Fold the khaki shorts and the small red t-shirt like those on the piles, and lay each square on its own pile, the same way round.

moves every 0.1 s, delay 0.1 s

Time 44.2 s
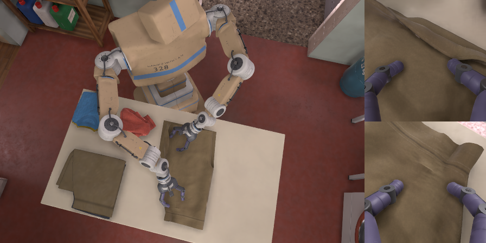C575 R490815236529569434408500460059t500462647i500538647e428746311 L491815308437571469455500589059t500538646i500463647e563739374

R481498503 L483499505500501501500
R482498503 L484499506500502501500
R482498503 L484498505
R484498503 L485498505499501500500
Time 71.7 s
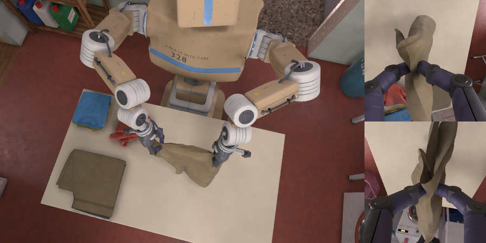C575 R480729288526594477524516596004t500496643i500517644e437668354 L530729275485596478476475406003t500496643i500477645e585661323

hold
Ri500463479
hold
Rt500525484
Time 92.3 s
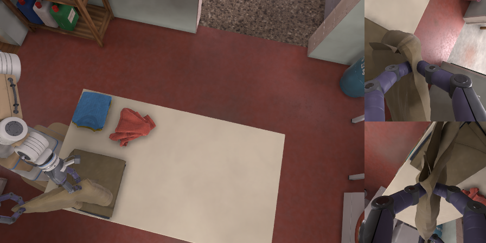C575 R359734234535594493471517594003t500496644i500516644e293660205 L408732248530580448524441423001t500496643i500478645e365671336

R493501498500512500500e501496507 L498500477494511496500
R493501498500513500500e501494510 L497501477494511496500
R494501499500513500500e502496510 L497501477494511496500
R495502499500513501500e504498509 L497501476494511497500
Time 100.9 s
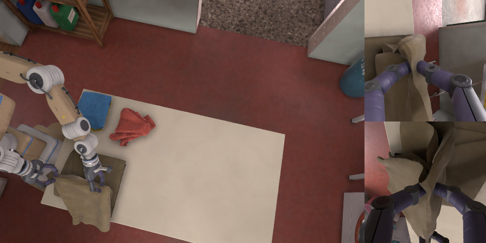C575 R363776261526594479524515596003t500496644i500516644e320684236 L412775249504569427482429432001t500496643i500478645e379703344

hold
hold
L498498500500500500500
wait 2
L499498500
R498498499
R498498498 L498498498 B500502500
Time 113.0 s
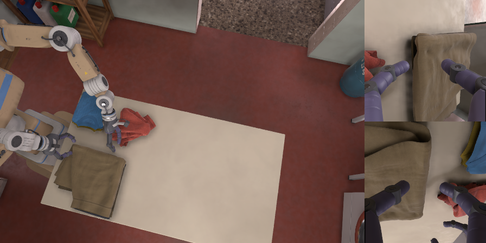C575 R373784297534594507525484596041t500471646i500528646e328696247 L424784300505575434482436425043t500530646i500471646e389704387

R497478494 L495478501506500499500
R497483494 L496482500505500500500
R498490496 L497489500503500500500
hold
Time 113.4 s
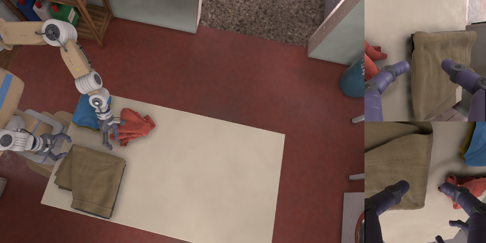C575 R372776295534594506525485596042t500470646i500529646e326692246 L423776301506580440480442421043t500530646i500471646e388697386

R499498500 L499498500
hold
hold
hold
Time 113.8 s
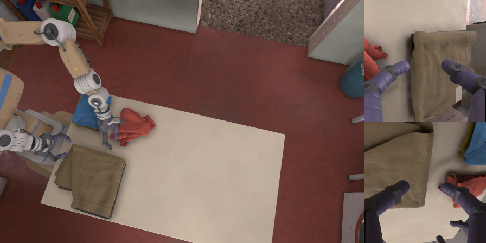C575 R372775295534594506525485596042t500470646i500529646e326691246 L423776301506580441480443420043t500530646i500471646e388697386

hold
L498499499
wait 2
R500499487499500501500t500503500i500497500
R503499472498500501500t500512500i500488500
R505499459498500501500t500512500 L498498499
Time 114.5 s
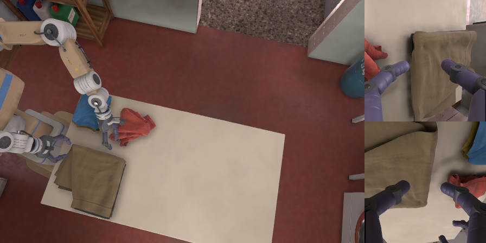C575 R373775289533594505525487596034t500475646i500526647e325691242 L423776301506580441480443420043t500530646i500471646e388697386

R506500452497500501500t500512500i500488500
R506501451497500501500t500504498i500494498
R505502454497500502500t500513495i500480492e490498479
R504503456496500502500t500504499i500495498
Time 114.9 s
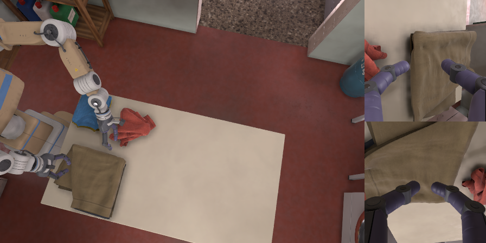C575 R376776269531595501525491596008t500487644i500512644e320691231 L423776300506580441480443420043t500530646i500471646e388697386

R503503459496500501500t500511496i500485494
R503505463496500501500t500495503i500507504
R503506466497500502500t500503499i500494499
R502506469497500502500t500495503i500507504
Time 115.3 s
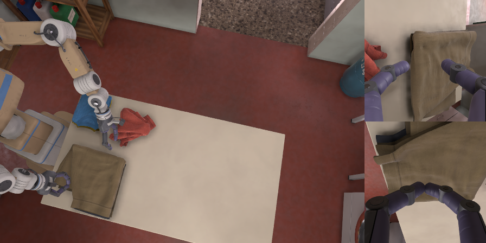C575 R377779252528596497525496597001t500490644i500507644e317692225 L423776300506580441480443420043t500530646i500471646e388697386

R501507473496500501500t500496502
R501508476496500501500
R501508479497500501500
R501509482497500501500
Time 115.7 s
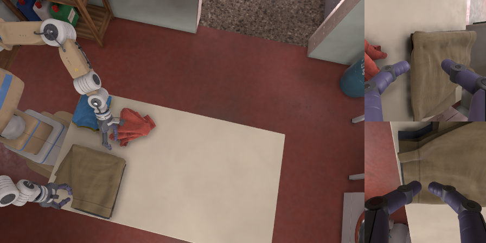C575 R378782242526596492524501597009t500487646i500512647e316694223 L423776300506580441480443420043t500530646i500471646e388697386

R500510485496500501500i500501500
R499511489496500501500
R499511493497500501500
R499513496497500501500
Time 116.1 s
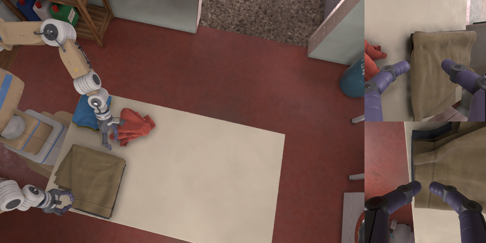C575 R379788236524596487524507597010t500486646i500513647e317697223 L423776300506580441480443420043t500530646i500471646e388697386

R498515498498500501500
R498516499
R497516500499500500500
R497509500
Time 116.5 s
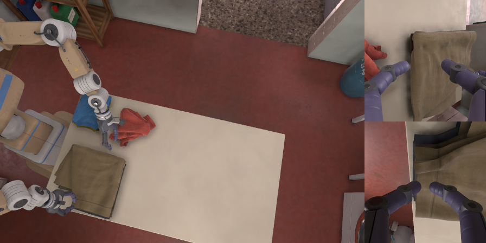C575 R378795235523596485524509597010t500486646i500513647e319702225 L423776300506580441480443420043t500530646i500471646e388697386

hold
R498499500
hold
hold
R498501500
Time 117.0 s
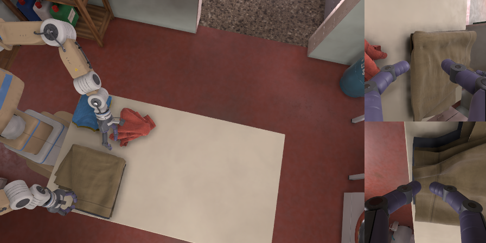C575 R378796235523596485524509597010t500486646i500513647e319703225 L423776300506580441480443420043t500530646i500471646e388697386

R497503501
R497504501
R497504501
R496504501e502501503
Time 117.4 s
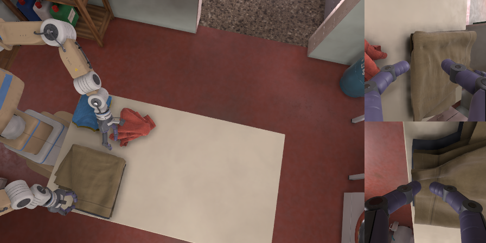C575 R378798235523596485524509597010t500486646i500513647e319704225 L423776300506580441480443420043t500530646i500471646e388697386

R496504501
R497504501
R497505500
R498504500
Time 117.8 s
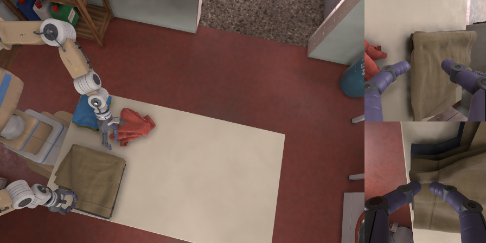C575 R377801235523596485524509597010t500486646i500513647e319704225 L423776300506580441480443420043t500530646i500471646e388696385

R497504501
R497504501
R497504501
R498504500
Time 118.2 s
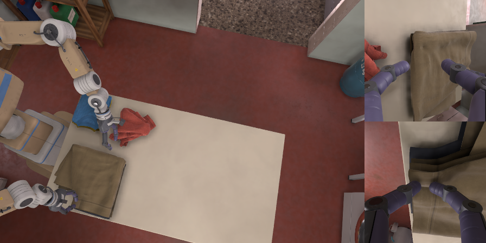C575 R376803236523596485524509597010t500486646i500513647e320706225 L423776300506580441480443420043t500530646i500471646e388696385

R498504500
R498504501
R497504501
R497504500
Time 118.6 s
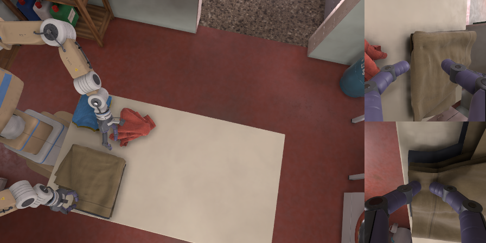C575 R376806236523596485524509597010t500486646i500513647e320708225 L423776300506580441480443420043t500530646i500471646e388696386

R498504500
R498505500
R498498500
Ri500502501
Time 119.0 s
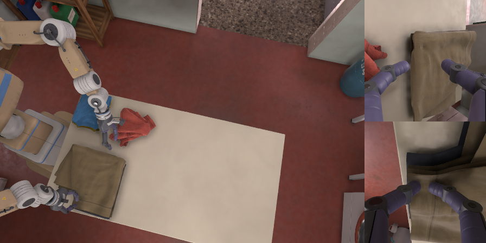C575 R376806236523596485524509597009t500486646i500512646e320708225 L423776300506580441480443420043t500530646i500471646e388696385

Ri500502501
Ri500502501
hold
hold
R499487500t500494499i500508501 L497498501t500495500i500505500
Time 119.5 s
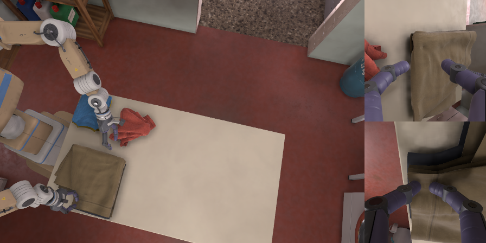C575 R376806236523596485524509597010t500486646i500513646e320708225 L423776300506580441480443420043t500530646i500471646e388696385

R499474500t500486499i500516501 L494498501
R498464500t500489500 L490498502t500495500
R498461501i500506499 L486498503501500499500t500496500i500504500
R498466501501502501500t500500501i500500499 L484499503505501495500t500497499i500505499
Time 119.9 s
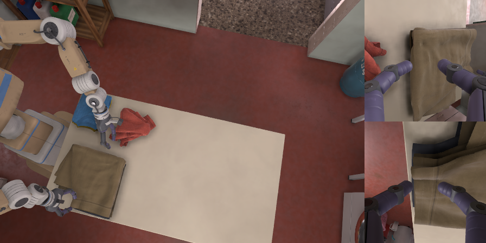C575 R376795236523596485524509597035t500475646i500526647e318702223 L421776301506580441480443420033t500524646i500475646e388696387

R498472502502504501500 L481499503509502491500t500488496i500519494
R496478504503505501500t500501500 L478500503511502489500t500496499i500506498
R495479506503505500500 L475501504512502488500t500489497i500516495
R494481509503505500500 L473502506512502488500t500506503i500492504e496490483
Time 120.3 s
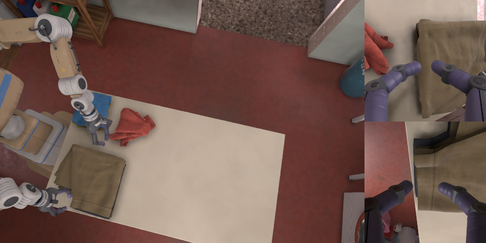C575 R375783238522597487530506595033t500475646i500525646e316694222 L411777303518586453470459414011t500515644i500488643e387688384

R492482511502504501500 L470502506512502488500e496493480
R492485513502504501500 L468503506511502489500
R491487515503505501500 L466504507512502489500i500495501
R490490517503504500500e501492505 L463504508512502489500
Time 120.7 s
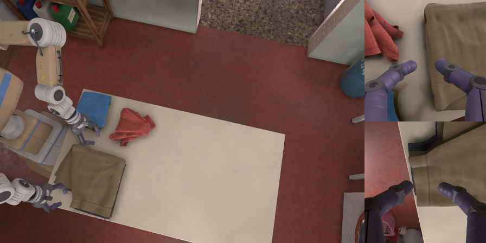C575 R372777243520597490537502593033t500475646i500525646e316691223 L399778307533589467462480410025t500522646i500480647e384684373

R489492517502504500500e501491506 L462505508511502489500
R489494515502504501500e501492506 L466504507509501490500
R492497512502503501500e501494505 L474503505507501493500
R496498507 L486501503504500496500
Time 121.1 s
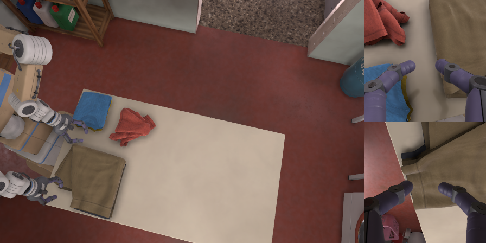C575 R368775250519598491542500591033t500475646i500525646e316687225 L385780310544587477458498409026t500522646i500479647e376682356

L495500502502500499500
R499499502
hold
hold
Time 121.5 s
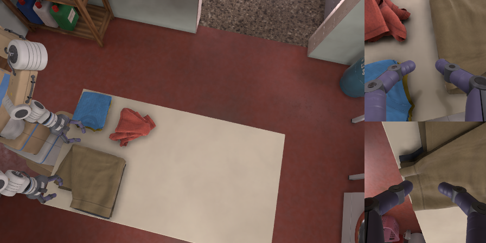C575 R368775250519598492542500591033t500475646i500525646e316686225 L384781310545587479458500409026t500522646i500479647e375682355

hold
L500499502
hold
hold
hold
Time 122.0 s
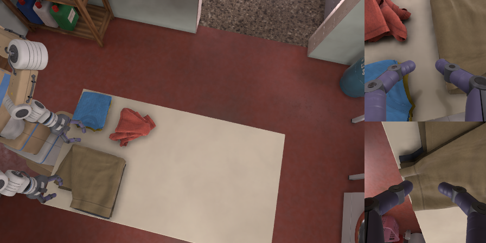C575 R368775250519598492542500591033t500475646i500525646e316686225 L384781310545587479458500409026t500522646i500479647e375682355

B498502499
B494508497
R499498502 B487516493
B481525489
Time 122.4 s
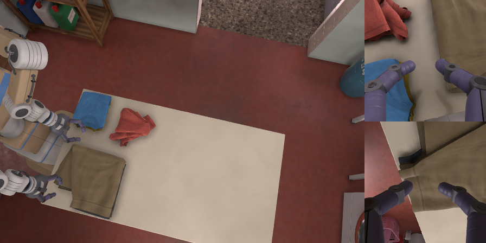C575 R366775253519598492543499590033t500475646i500525646e314686229 L383781313545587479457500410026t500522646i500479647e374682358

B475533486
B470539483
B466543481
B463546479
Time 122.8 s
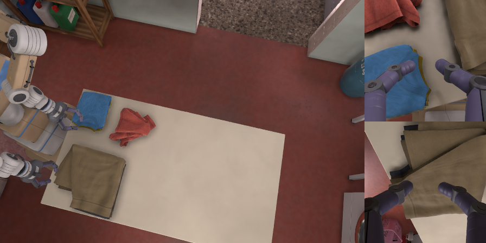C575 R358775270518598491547500588033t500475646i500525646e305686248 L378781329544587476453500412026t500522646i500479647e371682374

B463547480
B464547480
B466544481
B468540482
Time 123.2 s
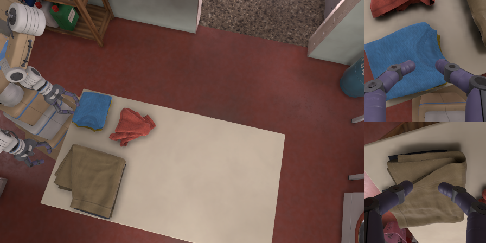C575 R350774288518598490552500585033t500475646i500525646e297686266 L373781346543587474448500415026t500522646i500479647e369682388

B473535485
B478529487
B484520491
B490513495
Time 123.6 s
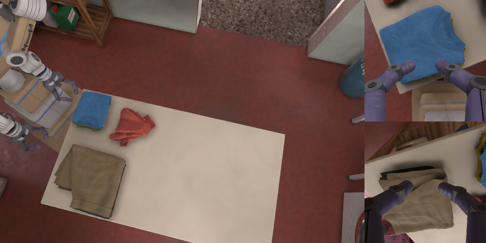C575 R344775304517598488556500583033t500475646i500525646e288686287 L370781360541587472444500417026t500522646i500479647e367682405

R498499499 B497505497
B499504494
B497510486
L498498503 B496517477
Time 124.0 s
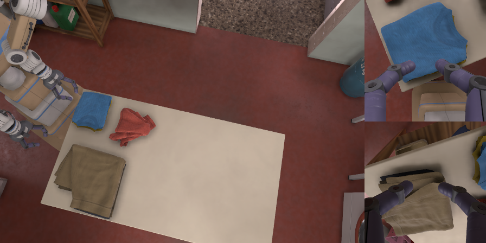C575 R342775304517598489558499582033t500475646i500525646e286686290 L369781360541587471442500418026t500522646i500479647e368682407

B495522469
B493528462
B491534454
B490540447
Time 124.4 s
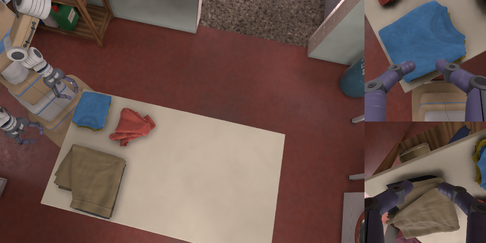C575 R337775308516598487565500576033t500475646i500525646e281686297 L369781362538587467435500424026t500522646i500479647e371682407

B490545440
B489548435
B489551431
B488555427
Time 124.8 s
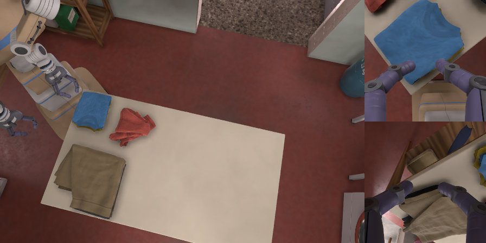C575 R328775316513598484578500563033t500475646i500525646e271686314 L369781363531587461422500437026t500522646i500479647e379682407

B487559421
B487559421
B487561419
B488561418
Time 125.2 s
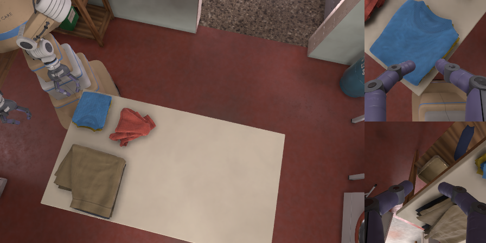C575 R317774331509598481592500540033t500475646i500525646e262686346 L369781364520587454408500460026t500522646i500479647e392682404

B488562417
B487562417
B487559420
B487559421
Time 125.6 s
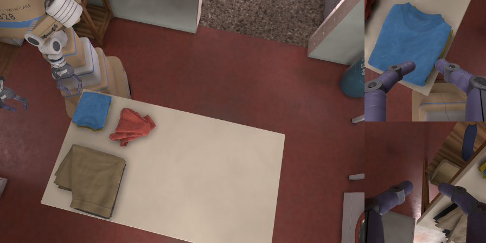C575 R311775346503598480599500515033t500475646i500525646e261686375 L370781365508587451401500484026t500522646i500479647e402682398

B488555427
B488553430
B489548435
B490544440
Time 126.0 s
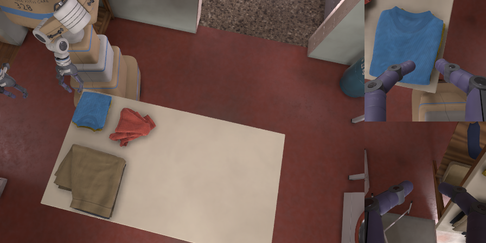C575 R309775360499598480600500494033t500475646i500525646e267686399 L371781366497587450400500506026t500522646i500479647e409682391

B491538449
B492534455
B493529462
B494523469
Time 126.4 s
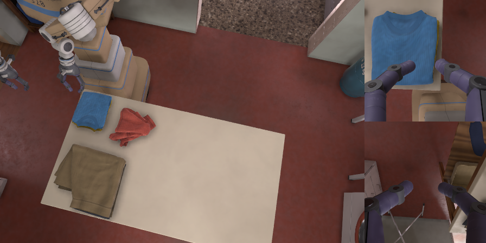C575 R310775369496598480598500480033t500475646i500525646e273686414 L372781367490587451402500520026t500522646i500479647e413682386

B496516478
B498510486
B499505494
B499507500
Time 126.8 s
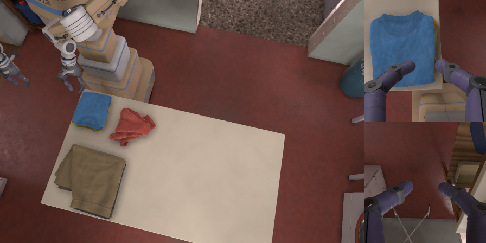C575 R310775372495598480597500476033t500475646i500525646e276686418 L372781367488587452403500524026t500522646i500479647e414682384

B497516501
B495528500
B493539500
B492548500
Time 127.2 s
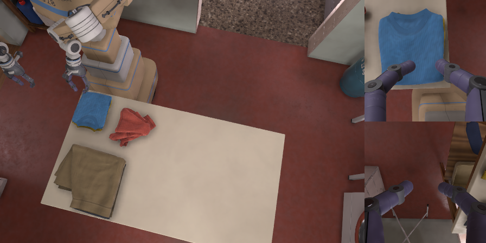C575 R318775371496598480597499476033t500475646i500525646e283686417 L380781366488587452403500524026t500522646i500479647e421682384

B491554500
B490560500
B489562500
B489562500
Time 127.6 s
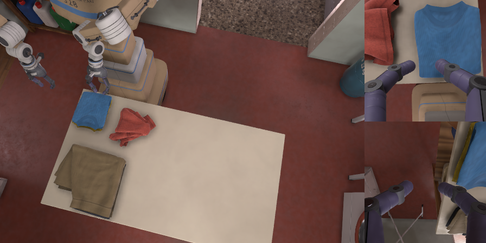C575 R347775369495598480597500476033t500475646i500525646e313686415 L409781364488587452403500524026t500522646i500479647e451682382

B490557500
B491552500
B493543500
B494534500
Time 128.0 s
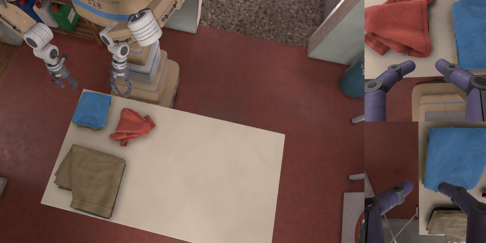C575 R368774367495598480597500476033t500475646i500525646e331686414 L430781362487587452403500524026t500522646i500479647e469682380

B496522500
B498510500
hold
hold
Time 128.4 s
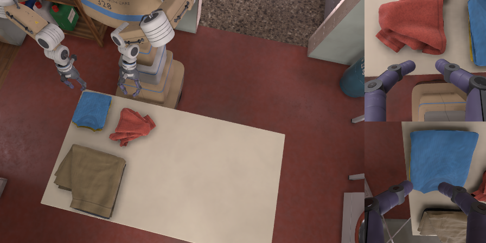C575 R376775367495598480597500476033t500475646i500525646e341686413 L438781362488587452403500524026t500522646i500479647e480682380

hold
hold
hold
hold
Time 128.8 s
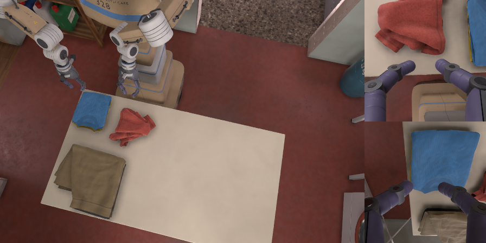C575 R376775367495598480597500476033t500475646i500525646e341686413 L438781362488587452403500524026t500522646i500479647e480682380

hold
L500506501499501500500
L500515501499502500500
L499524500499503501500
